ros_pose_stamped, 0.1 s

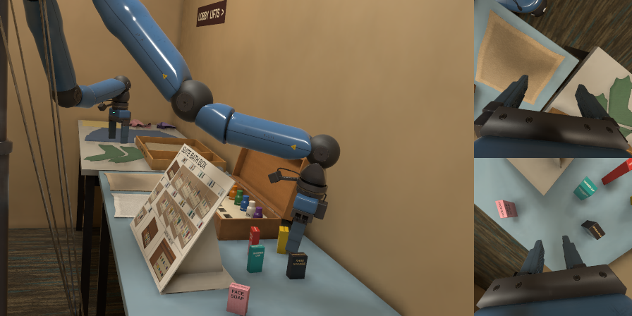R 371 -661 956, -8 12 -99, 83 56 0, 38. L 490 430 981, 0 0 -100, 0 100 0, 94. Base. Camera -420 -1286 1344, 67 72 -20, 74 -66 11
right_pose: {position: {x: 0.3707, y: -0.6613, z: 0.9560}, orientation: {x: -0.469, y: -0.880, z: -0.036, w: 0.065}}
right_gripper: {position: 0.0380}
left_pose: {position: {x: 0.4901, y: 0.4300, z: 0.9814}, orientation: {x: 0.000, y: -1.000, z: 0.000, w: 0.000}}
left_gripper: {position: 0.0940}
base: {forward: 0.0000, left: 0.0000, turn_left: 0.000}

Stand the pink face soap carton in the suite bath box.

right_pose: {position: {x: 0.3327, y: -0.6855, z: 0.9486}, orientation: {x: -0.476, y: -0.876, z: -0.038, w: 0.073}}
left_pose: {position: {x: 0.4899, y: 0.4301, z: 0.9815}, orientation: {x: 0.000, y: -1.000, z: 0.000, w: 0.000}}
base: {forward: 0.0001, left: -0.0002, turn_left: 0.000}
